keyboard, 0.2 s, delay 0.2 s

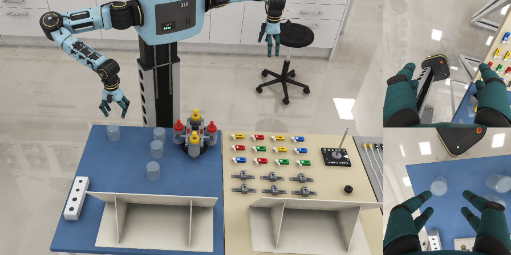R -308 1070 1237, 1 100 0, 99 -1 -13, 56, tips 19 -36 131, 19 36 131, -19 36 131, -19 -36 131. L 380 920 1552, 0 100 0, 21 0 -98, 112, tips 19 66 131, 19 -66 131, -19 -66 131, -19 66 131. Base. Camera 1226, 1 68 73, 100 -2 0

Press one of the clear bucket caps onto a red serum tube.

R> a1 f9 s1 L> s1
